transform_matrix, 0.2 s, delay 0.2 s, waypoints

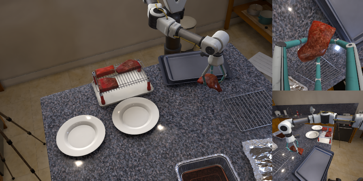R 688 -87 106, 0 0 -100, -10 99 0, 65, tips 0 -45 200, 33 23 200, -26 18 200. Base. Camera 1619 -817 1258, -66 19 -73, 35 93 -7
matrix: -0.995 -0.101 0.003 0.688 -0.101 0.995 -0.002 -0.087 -0.003 -0.002 -1.000 0.106; gripper: 0.065; thumb: 0.000 -0.045 0.200; index: 0.033 0.023 0.200; middle: -0.026 0.018 0.200
base: 0.000 0.000 0.000

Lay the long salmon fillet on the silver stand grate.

matrix: -0.927 -0.375 -0.006 0.623 -0.375 0.927 -0.001 -0.148 0.006 0.002 -1.000 0.126; gripper: 0.036; thumb: 0.000 -0.031 0.199; index: 0.022 0.013 0.198; middle: -0.017 0.010 0.197
